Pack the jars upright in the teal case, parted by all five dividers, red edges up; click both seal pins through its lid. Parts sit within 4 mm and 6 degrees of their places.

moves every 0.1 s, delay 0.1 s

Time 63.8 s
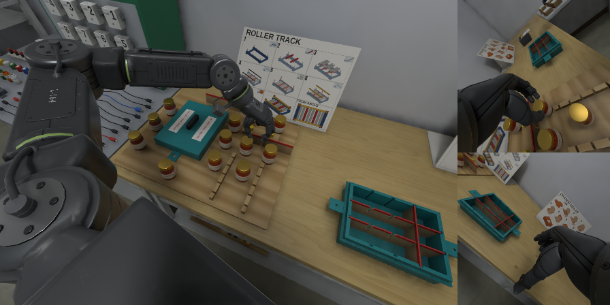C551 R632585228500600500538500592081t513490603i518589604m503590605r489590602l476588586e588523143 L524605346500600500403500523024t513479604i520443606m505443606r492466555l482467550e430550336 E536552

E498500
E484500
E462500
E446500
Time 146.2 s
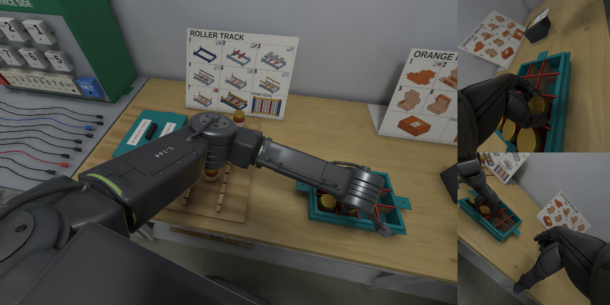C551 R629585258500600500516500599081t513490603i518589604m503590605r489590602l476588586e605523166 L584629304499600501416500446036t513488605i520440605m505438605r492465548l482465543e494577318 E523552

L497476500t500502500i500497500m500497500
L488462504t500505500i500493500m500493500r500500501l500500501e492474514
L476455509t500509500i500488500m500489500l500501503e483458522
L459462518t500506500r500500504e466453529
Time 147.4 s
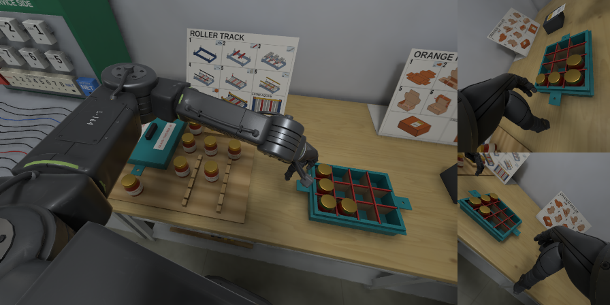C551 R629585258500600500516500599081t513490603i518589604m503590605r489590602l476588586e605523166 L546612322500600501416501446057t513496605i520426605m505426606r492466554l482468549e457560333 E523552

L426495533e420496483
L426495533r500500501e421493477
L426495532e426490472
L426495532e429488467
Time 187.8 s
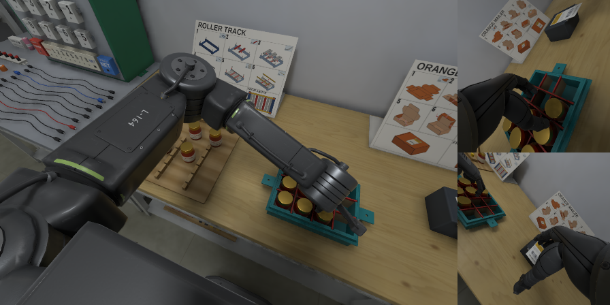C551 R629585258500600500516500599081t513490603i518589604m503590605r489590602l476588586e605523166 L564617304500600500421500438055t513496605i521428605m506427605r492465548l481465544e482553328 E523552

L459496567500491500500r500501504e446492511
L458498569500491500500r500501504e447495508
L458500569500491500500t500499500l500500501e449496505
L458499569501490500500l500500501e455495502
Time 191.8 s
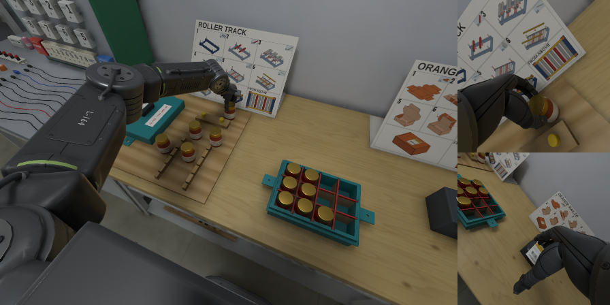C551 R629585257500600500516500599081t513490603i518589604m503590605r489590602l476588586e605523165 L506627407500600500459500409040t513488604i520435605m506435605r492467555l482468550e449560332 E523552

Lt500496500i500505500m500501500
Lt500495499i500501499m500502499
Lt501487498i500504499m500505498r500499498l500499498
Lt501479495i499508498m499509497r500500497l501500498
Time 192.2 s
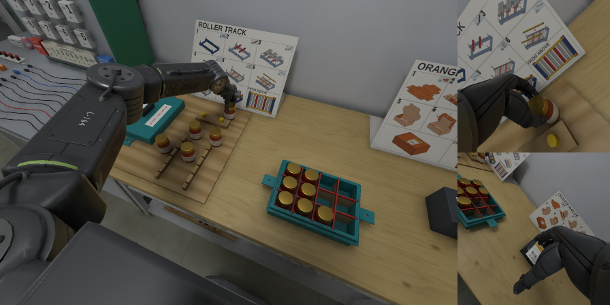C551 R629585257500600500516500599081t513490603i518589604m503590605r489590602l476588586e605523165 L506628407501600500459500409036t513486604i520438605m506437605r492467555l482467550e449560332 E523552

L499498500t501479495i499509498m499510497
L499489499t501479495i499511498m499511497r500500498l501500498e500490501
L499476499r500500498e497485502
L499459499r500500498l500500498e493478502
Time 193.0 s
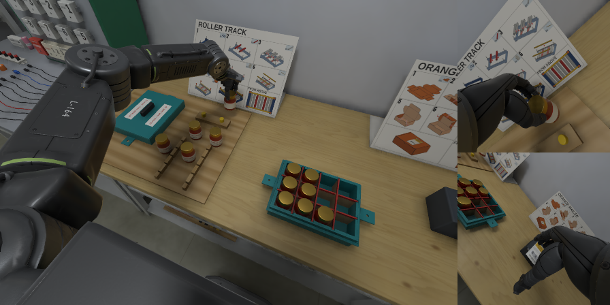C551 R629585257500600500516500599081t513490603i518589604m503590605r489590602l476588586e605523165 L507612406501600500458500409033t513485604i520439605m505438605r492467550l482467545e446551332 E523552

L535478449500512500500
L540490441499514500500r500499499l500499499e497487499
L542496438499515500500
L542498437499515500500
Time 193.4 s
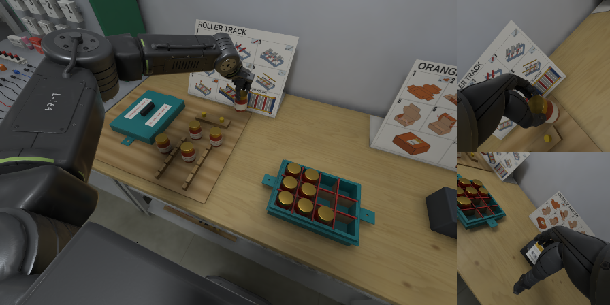C551 R629585257500600500516500599081t513490603i518589604m503590605r489590602l476588586e605523165 L517605391500600500448500415033t513485604i520439605m505438605r492466549l482466544e442546332 E523552

L542499436499515500500
L543500436500515500500m501511497r499499499
L543500436500515500500e517495502
L543500437500515500500e521494502
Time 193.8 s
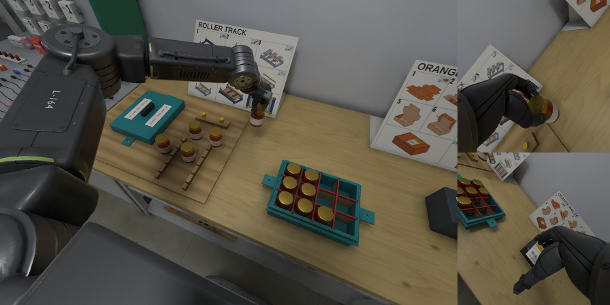C551 R629585257500600500516500599081t513490603i518589604m503590605r489590602l476588586e605523165 L530605372500600500435500424033t513485604i520439605m505438605r492465548l482465543e444544332 E523552

L542499437499514500500
L542498438499514500500
L542499437499514500500
L542499438499515499500
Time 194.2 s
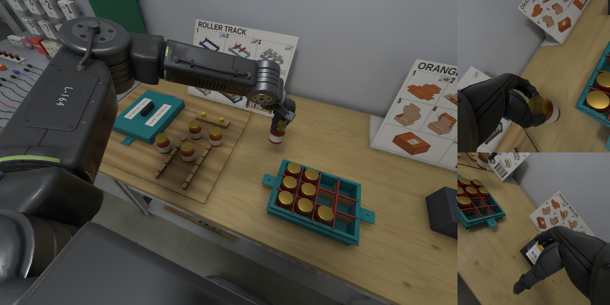C551 R629585257500600500516500599081t513490603i518589604m503590605r489590602l476588586e605523165 L543604353499600500425500434033t513485604i520439605m506438605r491465547l482465543e451542332 E523552

L541499438500515499500e536500500
L541499438500515499500e539498498
L541498437500515500500e543498496
L541499437500515500500e544499494
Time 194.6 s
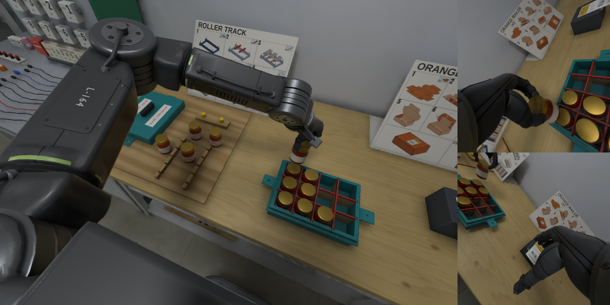C551 R629585258500600500516500599081t513490603i518589604m503590605r489590602l476588586e605523165 L556605334500600500415500447033t513485604i520439605m506438605r491465547l482465543e461542332 E523552

L541500439499514500500e545501492
L536506446499512499500e543506491
L529514455499510499500e538511491
L519519470500507499500
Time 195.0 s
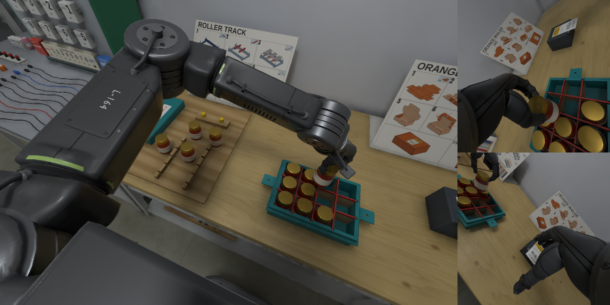C551 R629585258500600500516500599081t513490603i518589604m503590605r489590602l476588586e605523166 L568605317499600500409499459033t513485604i520439605m506438605r491465547l482465543e475542330 E523552

L510520482
L504514491
L500508496500501500500
hold
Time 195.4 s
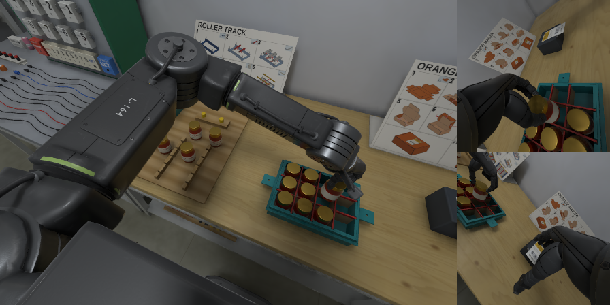C551 R629585258500600500516500599081t513490603i518589604m503590605r489590602l476588586e605523166 L572611311500600500407500464033t513485604i520439605m506438605r491465547l482465543e481546329 E523552

hold
L499499500t503479495i498510498r500499499
hold
hold
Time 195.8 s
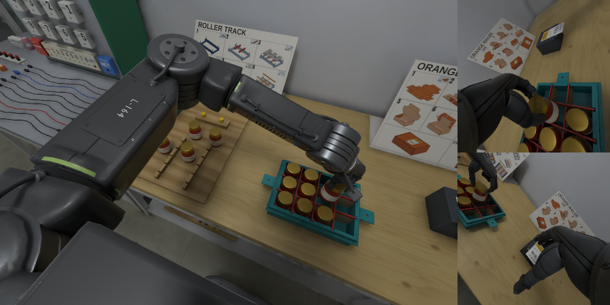C551 R629585258500600500516500599081t513490603i518589604m503590605r489590602l476588586e605523166 L572612310500600500407500464034t513485604i520439605m506438605r491465547l482465543e481547329 E523552

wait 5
L498499500
hold
hold
L499504499t500479495m499510497
L500509499
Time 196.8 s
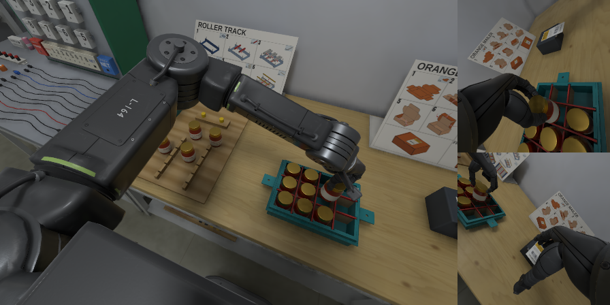C551 R629585258500600500516500599081t513490603i518589604m503590605r489590602l476588586e605523166 L572612311500600500407500464034t514485604i520439605m506438605r491464547l482465543e481547329 E523552

L500514499
L500516499
L499518499
L499519499
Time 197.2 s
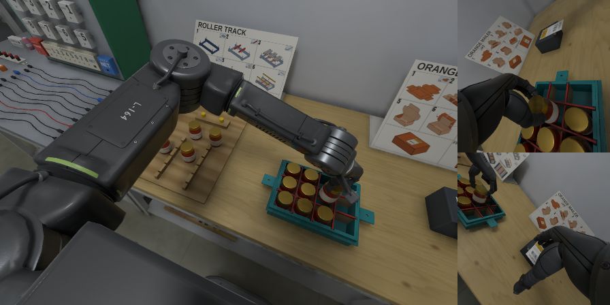C551 R629585258500600500516500599081t513490603i518589604m503590605r489590602l476588586e605523166 L572615311500600500407500464033t513485604i520439605m505438605r491464547l482465543e482549328 E523552

L499522499
L499524499e504515498
L498523499e503515498
L498520499e503512498
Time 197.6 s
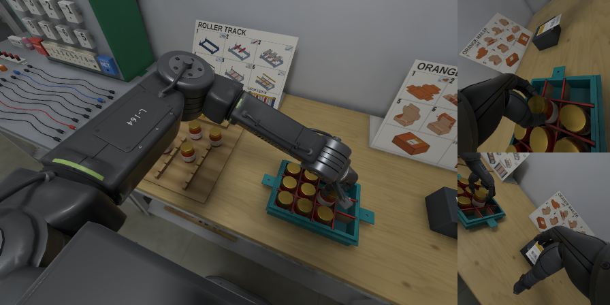C551 R629585258500600500516500599081t513490603i518589604m503590605r489590602l476588586e605523166 L572622311500600500407499464033t513485604i520439605m505438605r491464547l482465543e483554328 E523552

L498516499e503511498
L499512499e503509498
Le501506499
hold
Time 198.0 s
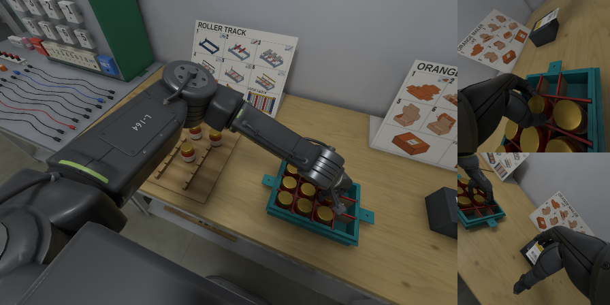C551 R629585258500600500516500599081t513490603i518589604m503590605r489590602l476588586e605523166 L572628310500600500407500464033t513485604i520439605m505438605r491464547l482465543e483557327 E523552

hold
L499499500
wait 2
Lt500489498i499505499m500505499
L499499500500501500500t500499500i500501500m500501500
Lt500501500i500499500m500499500
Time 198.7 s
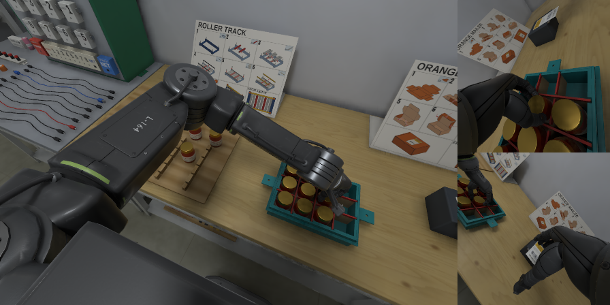C551 R629585258500600500516500599081t513490603i518589604m503590605r489590602l476588586e605523166 L572629311500600500407500464034t513485604i520439605m505438605r491464547l482465543e484558327 E523552

L498497500t500501500i500498500m500498500
L498488499t500501500i500497500m500497500
L497475501t500502500i500497500m500497500e496481503
L490463509t500508500i500492500m500492500r500500502l500500501e488473506
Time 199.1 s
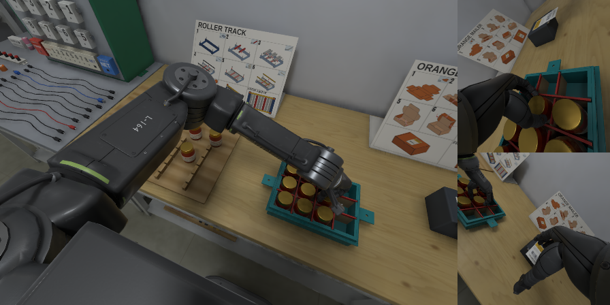C551 R629585258500600500516500599081t513490603i518589604m503590605r489590602l476588586e605523166 L572628311500600500406500465038t513487605i520437605m505436605r491464547l482465543e483558328 E523552

Re501501501 L481458519t500510500i500489500m500490500r500501503l500501504e476468509
L468466534t500508500r500502506e461472511
L458478545t500504500l500501502e452480511
L450490553t500501500r500500503l500500501e444488510
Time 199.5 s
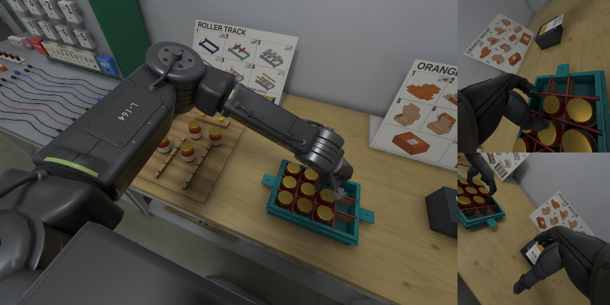C551 R629585258500600500516500599081t513490603i518589604m503590605r489590602l476588586e605523166 L568617315500600500406500465057t513496605i520427605m505426606r492465550l482466546e477549330 E523552

L446496556r500500503l500500501e443491507
L444499556r500500502e444493504
L442499555l500500501e444492500
L441500553r500500501l500500501e447495498
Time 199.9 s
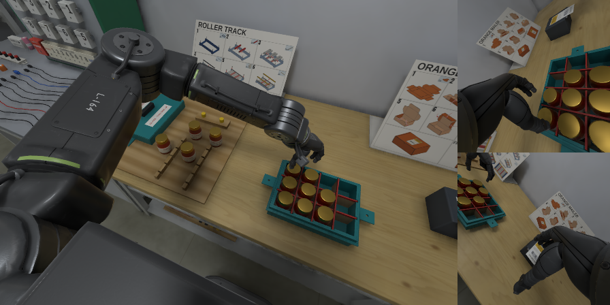C551 R629585258500600500516500599081t513490603i518589604m503590605r489590602l476588586e605523166 L553615332500600500406500465059t513497605i520425605m505425606r492466554l481466547e461546333 E523552

L439499552l500500501e449495495
L438499550l501501502e451498493
L436500548e450500490
L434500546e451504488
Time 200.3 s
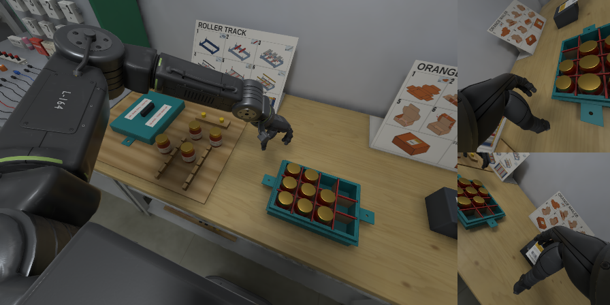C551 R629585258500600500516500599081t513490603i518589604m503590605r489590602l476588586e605523166 L536615348500600499406500465059t513497605i520425605m505425606r492466555l482467549e444544332 E523552

L432499543e453504486
L430499540
L429499536501499500500
L427500533
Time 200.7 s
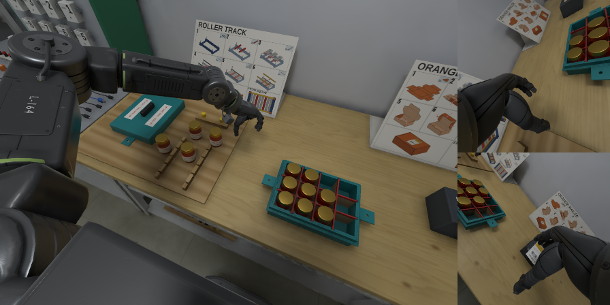C551 R629585258500600500516500599081t513490603i518589604m503590605r489590602l476588586e605523165 L516615362500600499406500465059t513497605i520425605m505425606r492466555l482467550e429545328 E523552

L426500530
L425501528500500500500e465509479
L426501527
L432506524
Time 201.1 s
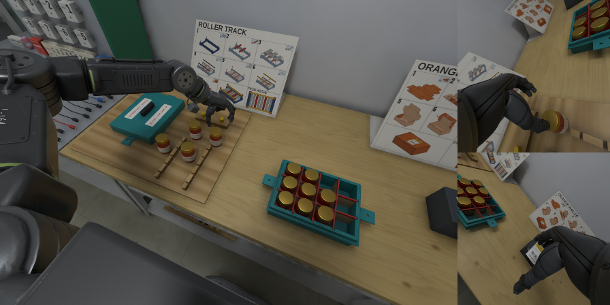C551 R629585258500600500516500599081t513490603i518589604m503590605r489590602l476588586e605523165 L494615373500600500407500464059t513497605i520425605m505425606r492466555l482467550e416549322 E523552

L442512521
L460518514
L476520508
L489515503
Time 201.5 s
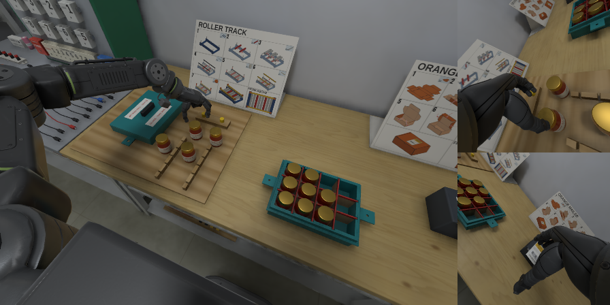C551 R629585258500600500516500599081t513490603i518589604m503590605r489590602l476588586e606523166 L476618380501600499407500464059t513497605i520425605m505425606r492466555l482467550e410552318 E523552

hold
L498503500
hold
hold
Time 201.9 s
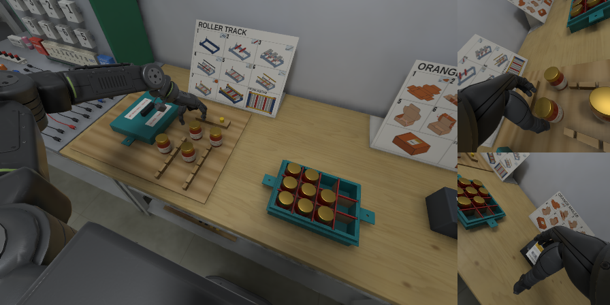C551 R629585258500600500516500599081t513490603i518589604m503590605r489590602l476588586e606523166 L473622381500600500407500464059t513497605i520425605m505425606r492466555l482467550e410554318 E523552

hold
hold
hold
L501499499
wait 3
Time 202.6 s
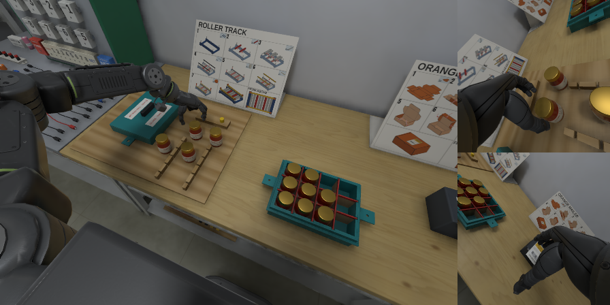C551 R629585258500600500516500599081t513490603i518589604m503590605r489590602l476588586e606523166 L473622381500600500407500464059t513497605i520425605m505425606r492466555l482467550e410554318 E523552

L500500499
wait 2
L500503499t500495500i500505500m500505500
L500508498
L500512498i500505500m500505500
L500514498t500496500i500505500m500505500
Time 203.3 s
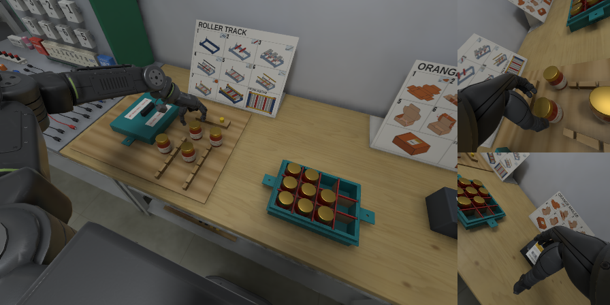C551 R629585258500600500516500599081t513490603i518589604m503590605r489590602l476588586e606523166 L474623381500600500407500464051t513493605i520429605m505429606r492466555l482467550e410554318 E523552

L500513499t500496500i500505500m500505500
L500510499t500496500i500505500m500505500
Lt500496500i500505500m500506500
L499503499t500496500i500505500m500506500
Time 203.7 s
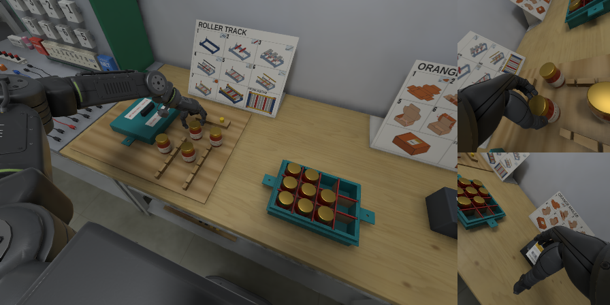C551 R629585258500600500516500599081t513490603i518589604m503590605r489590602l476588586e606523166 L474627381500600500407500464042t513489605i520435605m505435606r492466555l482467550e411556319 E523552

Lt500496500i500505500m500506500
Lt500496500i500505500m500500499
Lt500497500i500501500m500502499
Lt500488498i499504499m500506498r500500499l500500499
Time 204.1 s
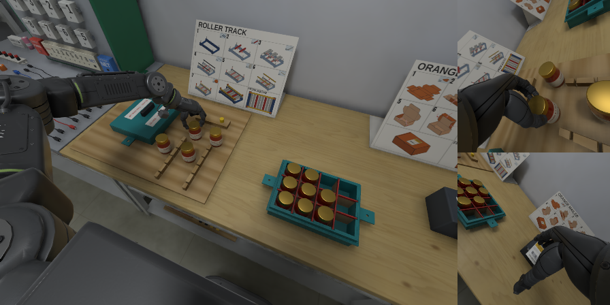C551 R629585258500600500516500599081t513490603i518589604m503590605r489590602l476588586e605523166 L474628381500600500407500464036t513487605i520439606m505438605r492466555l482467550e411557319 E523552

Lt501481496i499508498m500510497r500500497l500500498
L500498499t501485497i499507498m500508498l501500498
L500489499t501485497i499508499m500509498l501500498
L500476499r500500498l501499498
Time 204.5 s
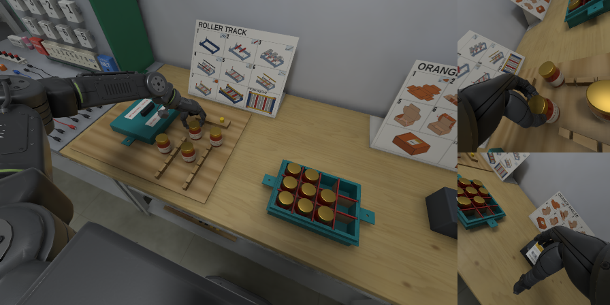C551 R629585258500600500516500599081t513490603i518589604m503590605r489590602l476588586e606523166 L474628381500600500407500464034t513486604i520439605m505439605r492466553l482467548e411557319 E523552

L500459499r500500498e493483496
L502446497r500500498l500500498e492478496
L514443492t501482496i499508498m500510497r500500498l500500498
L528448484t501480496i499509498r500500498
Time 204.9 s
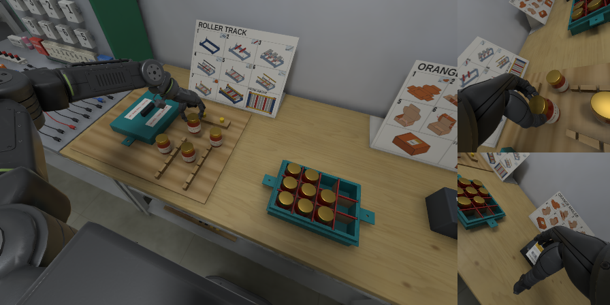C551 R629585257500600500516500599081t513490603i518589604m503590605r489590602l476588586e606523165 L474616381500600500407500464034t513486604i520439606m505439605r492466551l483467546e410553317 E523552

L544464475t502478495i499511497m500511496r500500498l500500498
L556479469r500499498l500499499
L563490465l500499499e519488513
L565496463i499510498e526488517
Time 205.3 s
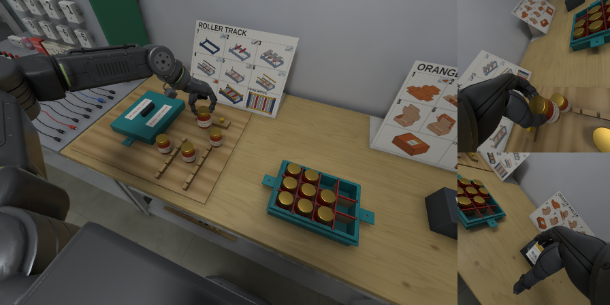C551 R629586258500600500516500599081t513490603i518589604m503590605r489590602l476588586e606523166 L487606374500600500407500464033t513486605i520440605m505440605r492466548l482466544e410548318 E523552

L566498462e530486518
L566499462m500511497r500499499l500499499e536488520
L566499462e540487520
L566498462
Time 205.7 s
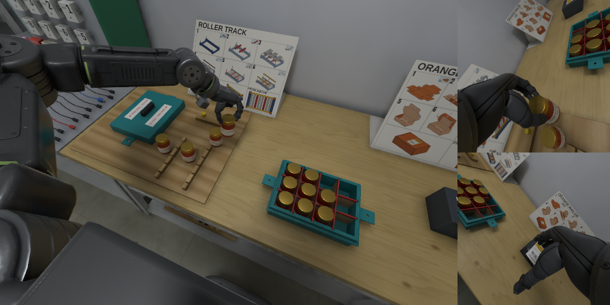C551 R629585258500600500516500599081t513490603i518589604m503590605r489590602l476588586e605523166 L507605363500600500407500464034t513486605i520440605m505439605r492465548l482465543e418544323 E523552

L566499462
L566498462
L566499462e555492515
L566499462
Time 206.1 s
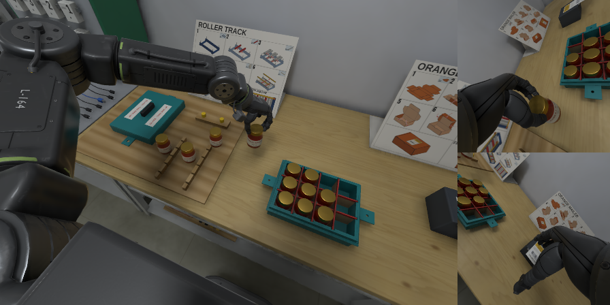C551 R629585258500600500516500599081t513490603i518589604m503590605r489590602l476588586e605523166 L527605351500600500407500464034t513486605i520440605m505439606r492464547l482465543e432541329 E523552

L566499462
L566499463
L565498463e564501503
L565498463e567499498
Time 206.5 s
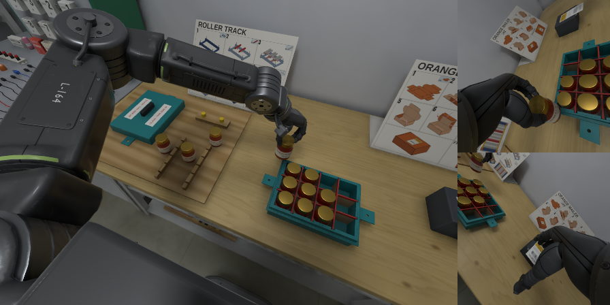C551 R629585258500600500516500599081t513490603i518589604m503590605r489590602l476588586e605523165 L547605340500600500407499464033t513486605i520440606m505439606r492464547l482465543e451539332 E523552

L565498462
L564500463
L557506467
L547513473
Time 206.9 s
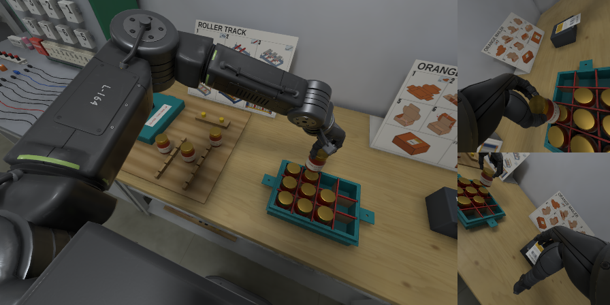C551 R629585258500600500516500599081t513490603i518589604m503590605r489590602l476588586e605523166 L567605329499600500407499464033t513486605i520440606m505439606r492464547l482465543e471539331 E523552

L531518481
L517519489
L507514495
L502508498
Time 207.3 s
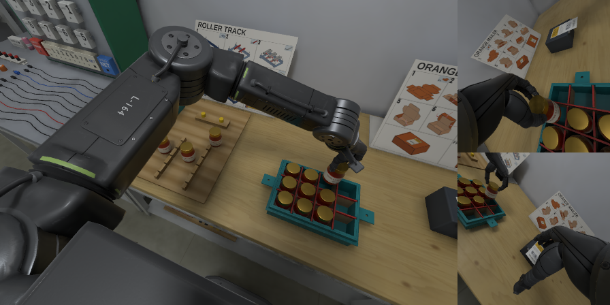C551 R629585258500600500516500599081t513490603i518589604m503590605r489590602l476588586e605523166 L577610323500600500407500464033t513486605i520440606m505439606r492464547l482465543e483544328 E523552

hold
hold
hold
hold
L498499500
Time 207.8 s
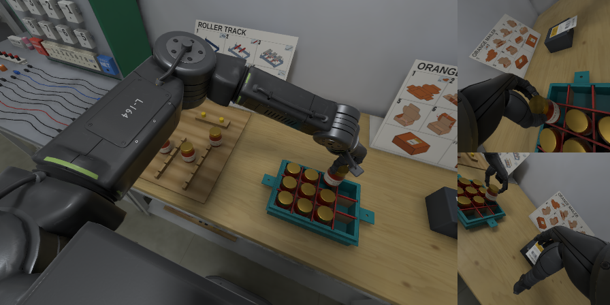C551 R629585258500600500516500599081t513490603i518589604m503590605r489590602l476588586e605523166 L578612322500600500407500464033t513486605i520440606m505439606r492464547l482465543e484545327 E523552

hold
L497499500
L497499500
L497499500
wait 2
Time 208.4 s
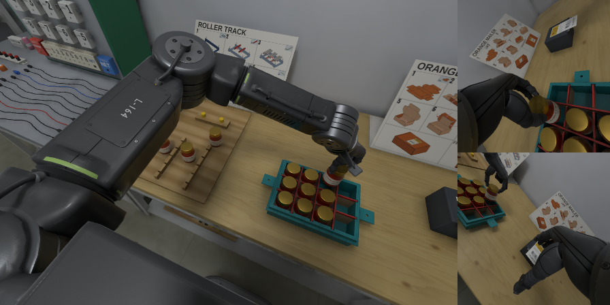C551 R629585258500600500516500599081t513490603i518589604m503590605r489590602l476588586e605523166 L577612323500600500407500464033t513486605i520440606m505439606r492464547l482465543e484545327 E523552

hold
L499504499501500500500e505498498
L500509499e505501498
L500513499e506505498
L500515500501500500500
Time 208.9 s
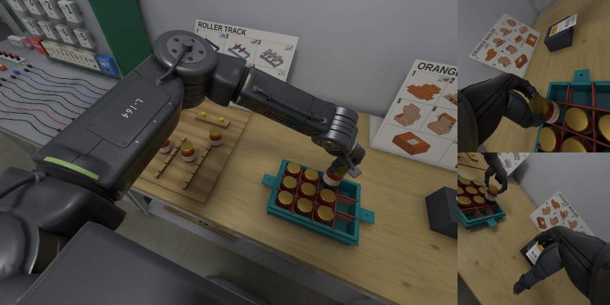C551 R629585258500600500516500599081t513490603i518589604m503590605r489590602l476588586e605523166 L577613323500600501407500464033t513486605i520440606m505439606r492464547l482465543e484545327 E523552

L499517500
L499519500
L499522499
L499524499
